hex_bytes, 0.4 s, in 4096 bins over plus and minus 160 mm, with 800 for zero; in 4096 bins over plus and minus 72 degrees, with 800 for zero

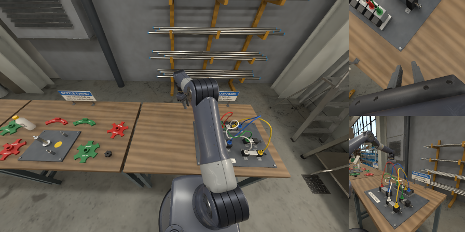R 89 596 594, 25 95 -19, -60 0 -80, 26. Base. Head 4 50. Camera 767, 0 77 64, 100 0 0

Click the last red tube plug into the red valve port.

done
